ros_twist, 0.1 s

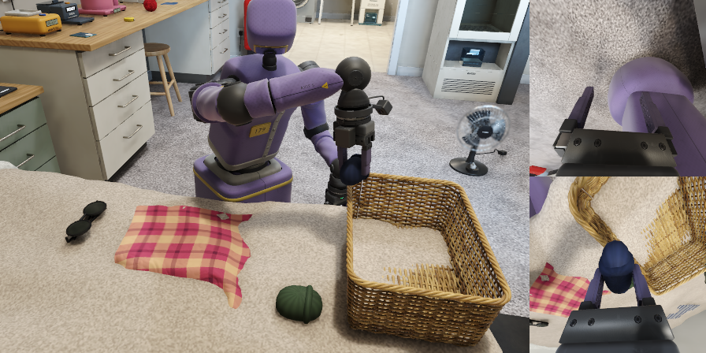R 510 -55 763, 16 3 -99, 96 23 17, 39. L 250 195 383, 0 0 -100, 0 -100 0, 68. Camera 978 -605 1148, -70 50 -51, 57 82 2

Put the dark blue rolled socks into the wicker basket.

right_twist: {linear: {x: 0.050, y: 0.122, z: -0.004}, angular: {x: -0.11, y: -0.20, z: 0.63}}
right_gripper: {position: 0.030}
left_twist: {linear: {x: 0.000, y: 0.000, z: 0.000}, angular: {x: 0.00, y: 0.00, z: 0.00}}
left_gripper: {position: 0.068}
